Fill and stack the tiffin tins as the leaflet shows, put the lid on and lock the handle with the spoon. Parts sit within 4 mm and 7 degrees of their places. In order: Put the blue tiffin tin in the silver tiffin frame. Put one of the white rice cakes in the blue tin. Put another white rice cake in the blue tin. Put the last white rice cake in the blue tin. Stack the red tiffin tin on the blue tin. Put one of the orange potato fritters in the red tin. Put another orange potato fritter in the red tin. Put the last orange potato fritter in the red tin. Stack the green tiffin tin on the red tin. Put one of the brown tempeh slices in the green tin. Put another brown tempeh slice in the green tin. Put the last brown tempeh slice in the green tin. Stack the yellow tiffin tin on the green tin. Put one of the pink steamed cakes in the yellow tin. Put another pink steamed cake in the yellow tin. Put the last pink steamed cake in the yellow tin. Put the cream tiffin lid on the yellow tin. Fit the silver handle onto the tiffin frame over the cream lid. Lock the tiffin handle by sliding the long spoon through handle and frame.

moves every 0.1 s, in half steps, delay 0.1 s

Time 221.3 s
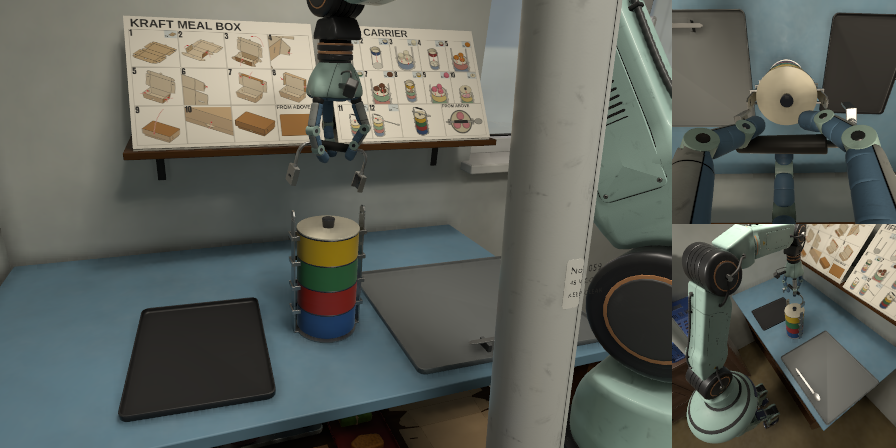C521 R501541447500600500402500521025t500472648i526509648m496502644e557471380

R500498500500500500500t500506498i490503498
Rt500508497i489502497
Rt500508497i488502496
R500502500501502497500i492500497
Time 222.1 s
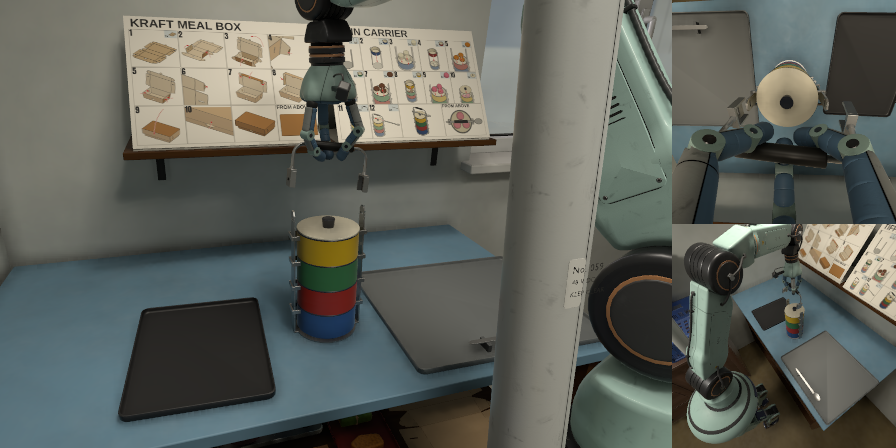C521 R501544448510599503404509526014t500479646i515510645m496503644e552474382

R496526506504508485500i503502501
R499520503
R500510500
hold
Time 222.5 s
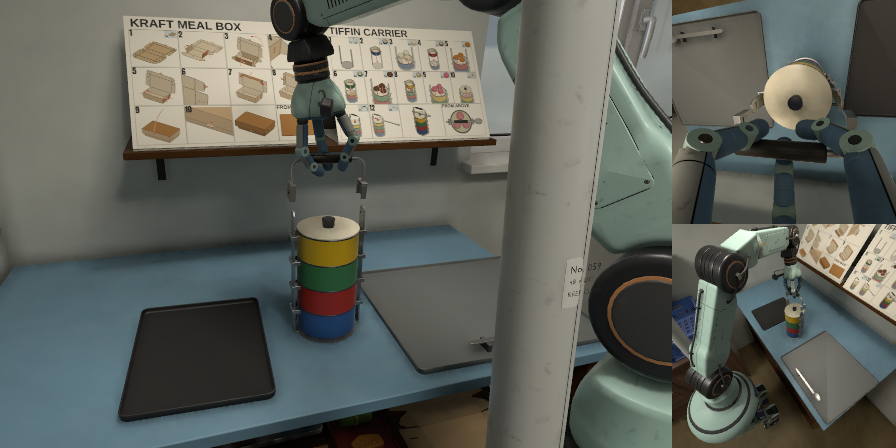C521 R500549449519598505406517531019t500475646i519511646m496502644e549476384

Rt500501500
hold
R500500500
R500502500495500498500
R499504498490500494500
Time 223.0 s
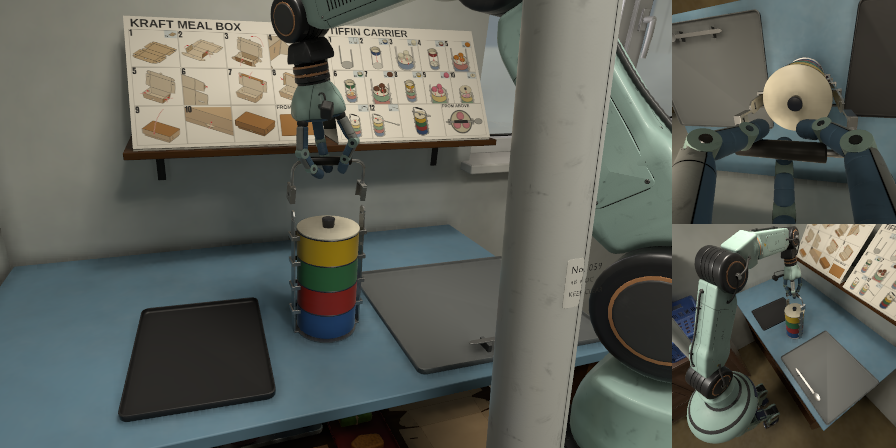C521 R500549448519598503406518531018t500475646i520511646m496502644e548477385

R499506498488500493500
R499506498488500494500
R500506500491500495500
R500506500
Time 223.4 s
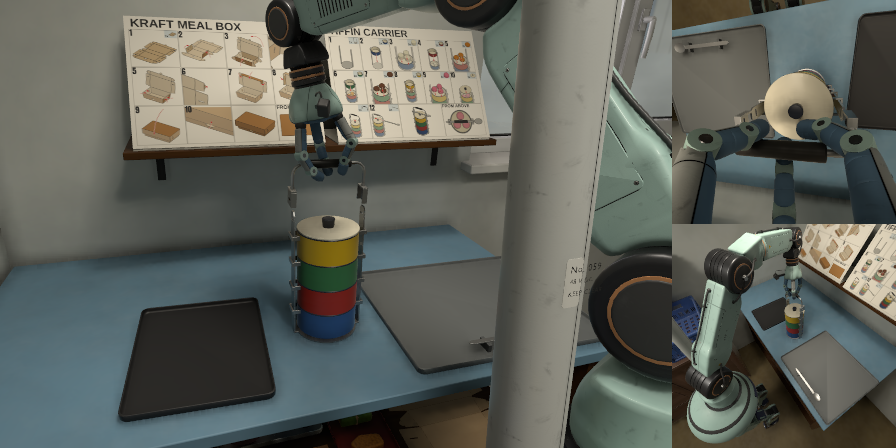C521 R500550448524597496407524529018t500475646i520511646m496502644e545481389

R499504498496500497500
hold
R500500500500500500500
hold
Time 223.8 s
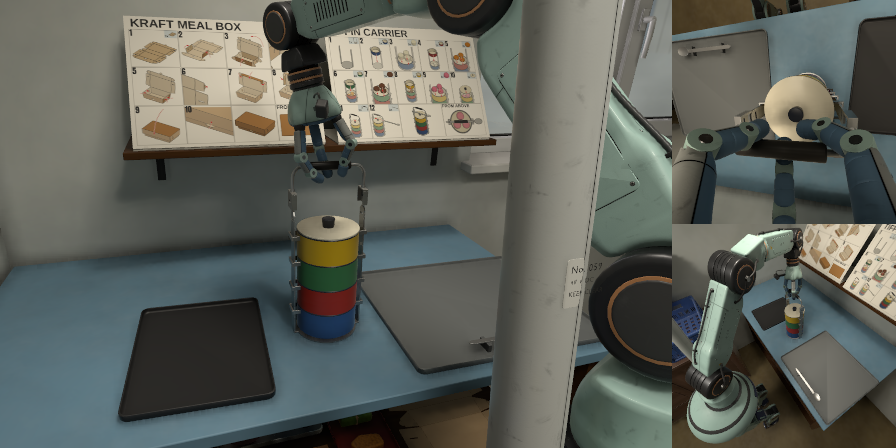C521 R500551448525597494408526529018t500475646i520511646m496502644e544482389

hold
hold
hold
R501500502
R501504502497500499500
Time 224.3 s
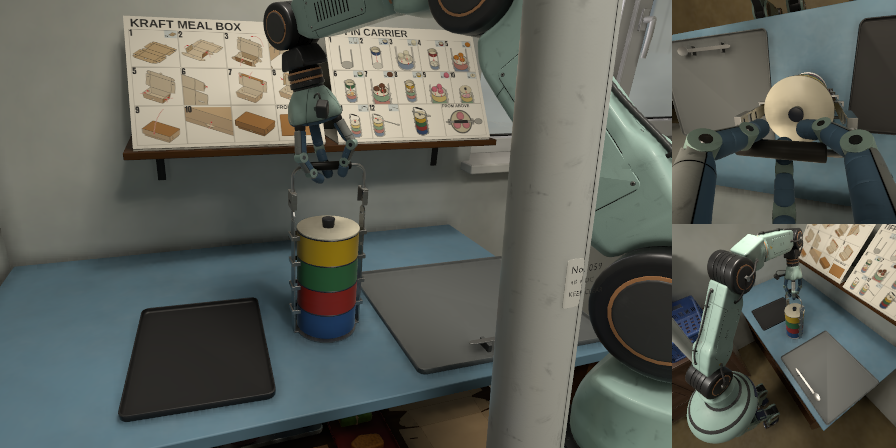C521 R500551448525597494408526529018t500475646i520511646m496502644e544482389

R501506502496500497500
R500510500
R502510499
R502510499
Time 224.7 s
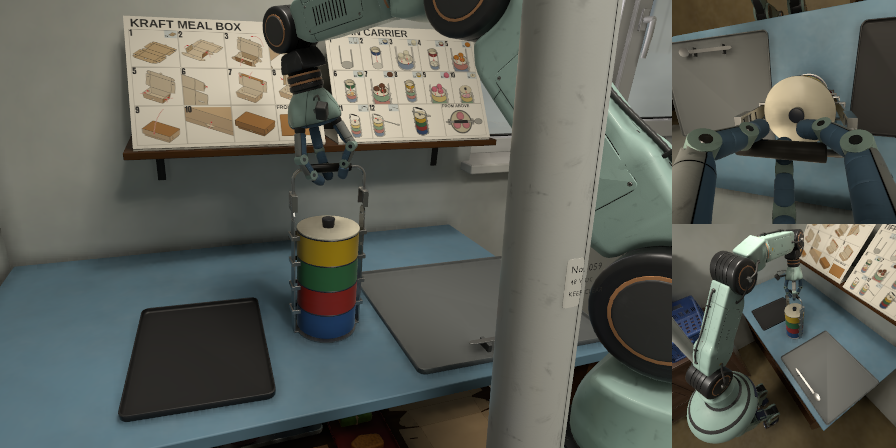C521 R500553448526596493408527528018t500475646i520511646m496502644e544483390

R500508500
hold
hold
hold
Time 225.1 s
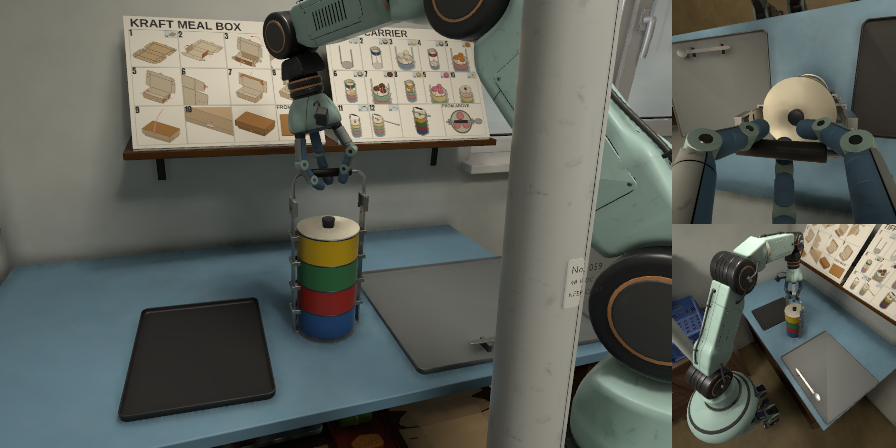C521 R500554448526596493408527528018t500475646i520511646m496502644e543483390

R500502500
R500506500
R500508500
R500510500
R500510500
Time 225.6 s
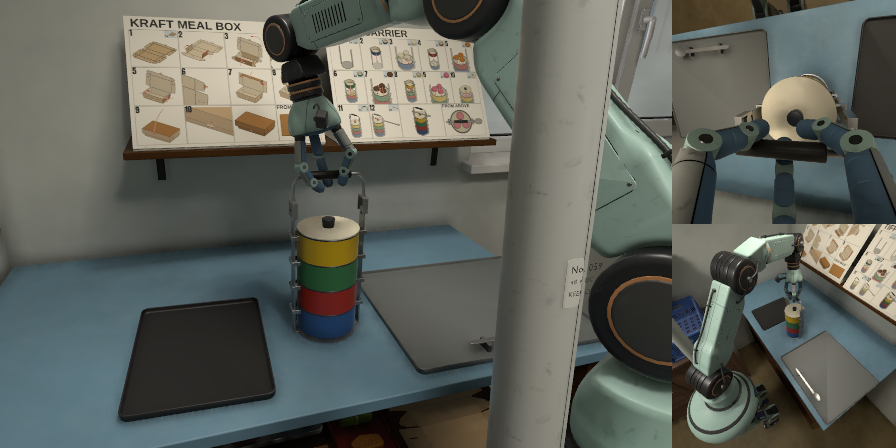C521 R500556448526596493408527528018t500475646i520511646m496502644e543483390

R500510500
R500510500
R500510500
R500508500498502501500
